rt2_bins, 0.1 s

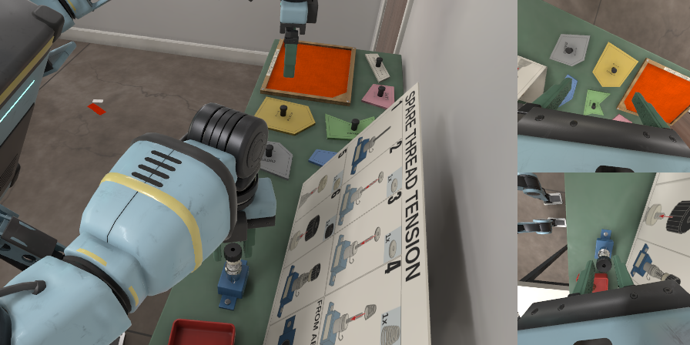R 520 -130 94, 0 1 -100, 98 22 1, 34. L 594 295 179, 0 0 -100, 0 100 0, 110. Camera 567 -493 602, -2 72 -69, 100 6 3

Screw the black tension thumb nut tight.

0 128 128 128 127 128 173 177 128 128 128 128 128 128 0
